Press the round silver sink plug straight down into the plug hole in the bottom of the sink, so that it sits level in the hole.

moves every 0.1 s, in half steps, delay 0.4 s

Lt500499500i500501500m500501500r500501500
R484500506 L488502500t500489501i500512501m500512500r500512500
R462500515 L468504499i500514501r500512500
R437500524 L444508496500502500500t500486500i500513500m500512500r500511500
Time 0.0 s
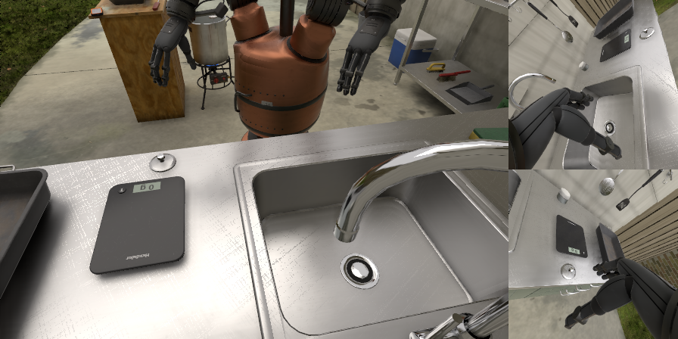C544 R451576410500600501443500418080t513490603i518589604m503590605r489590602e473498501 L547572390500600501557499582081t513510603i518411604m503411605r489410602e576489475

R421498530 L424512496t500488500i500510500m500512500r500511500
R413498531 L410516493500504500500t500487500i500506500m500504500r500507500
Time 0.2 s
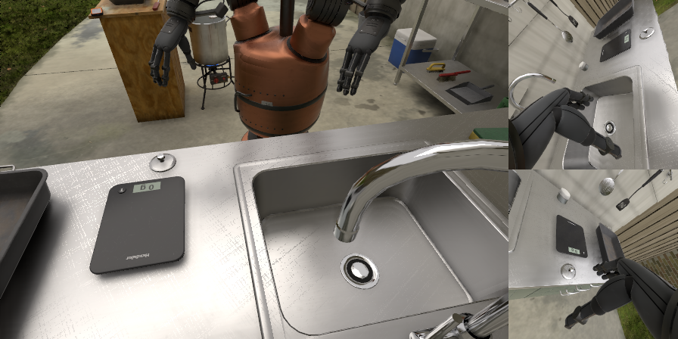C544 R450576410500600501443500418080t513490603i518589604m503590605r489590602e472498501 L547572390500600501557499582080t513507604i518415605m503414605r489413602e576489475

R411500533 L402518493t500495500m500504500
R415500533 L398518493498504500500t501487499i500507500m500504500r500503500
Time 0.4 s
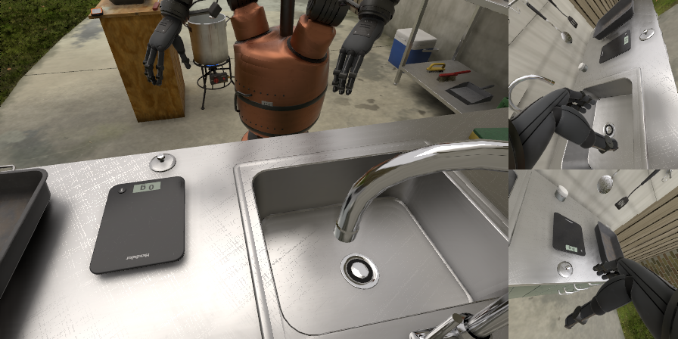C544 R444576413500600501443500418080t513490603i518589604m503590605r489590602e469498503 L541573390500600501557499582062t513499604i518425605m503422605r489422602e575489473

R421498530 L398520493498504500500t502476495i500515498m500509499r500502500
R435498524 L396522495500506502500t500503500i500499500m500502500
